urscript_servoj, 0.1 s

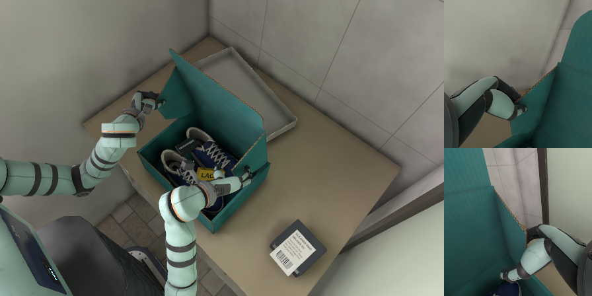R joints 34 10 -22 119 17 -105 134, 551 -93 258, 66 51 -54, 61 -79 1, 60, tips 13 3 104, 18 75 105, 3 76 105. L joints 36 0 -15 121 1 -130 148, 528 188 295, 84 -9 -54, -10 -99 0, 0, tips 14 -33 103, 17 -44 105, 5 -43 104. Torso joints 283. Base. Camera 292 -330 990, 33 36 -87, 75 -66 1
servoj([0.5910, 0.1704, -0.3791, 2.0690, 0.2970, -1.8245, 2.3423]) # right
rq_move(66) # right
set_thumb([0.013, 0.003, 0.104]) # right
set_index([0.018, 0.075, 0.105]) # right
set_middle([0.003, 0.076, 0.105]) # right
servoj([0.6288, -0.0066, -0.2569, 2.1032, 0.0134, -2.2615, 2.5755]) # left
rq_move(255) # left
set_thumb([0.014, -0.033, 0.103]) # left
set_index([0.017, -0.044, 0.105]) # left
set_middle([0.005, -0.043, 0.104]) # left
set_torso([0.283])
set_base([0.000, 0.000, 0.0000])

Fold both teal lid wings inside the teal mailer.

servoj([0.5499, 0.2084, -0.4304, 2.1037, 0.2865, -1.8191, 2.3919]) # right
rq_move(73) # right
set_thumb([0.013, 0.004, 0.104]) # right
set_index([0.017, 0.071, 0.106]) # right
servoj([0.5575, -0.0059, -0.3069, 2.1524, -0.0081, -2.2594, 2.5922]) # left
set_thumb([0.018, -0.063, 0.086]) # left
set_index([0.016, -0.023, 0.094]) # left
set_middle([0.004, -0.037, 0.100]) # left
set_base([0.000, 0.000, 0.0003])
